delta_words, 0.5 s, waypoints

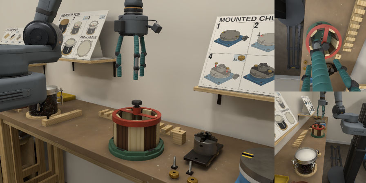R -16 123 830, -1 100 0, -26 0 97, 80. Base. Camera 414, 0 22 98, 100 -1 0

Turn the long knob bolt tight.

done
